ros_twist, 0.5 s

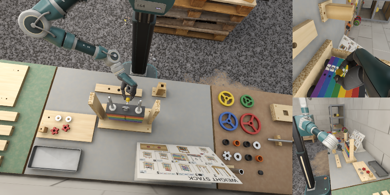R 431 -40 122, 82 -2 -57, 2 100 0, 7, tips 16 32 124, 15 62 125, 6 45 63, -10 43 56, -22 41 51. Base. Camera 719 0 933, -35 7 -93, -8 99 10

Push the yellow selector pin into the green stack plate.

twist: {linear: {x: 0.063, y: -0.001, z: 0.001}, angular: {x: 0.00, y: 0.00, z: 0.00}}
gripper: {position: 0.000}
thumb: {thumb_x: 0.000, thumb_y: 0.010, thumb_z: -0.004}
index: {index_x: 0.002, index_y: -0.008, index_z: -0.004}
middle: {middle_x: 0.000, middle_y: 0.000, middle_z: 0.000}
ring: {ring_x: 0.000, ring_y: 0.000, ring_z: 0.000}
little: {little_x: 0.000, little_y: 0.000, little_z: 0.000}
cmd_vel: {linear: {x: 0.000, y: 0.000}, angular: {z: 0.000}}
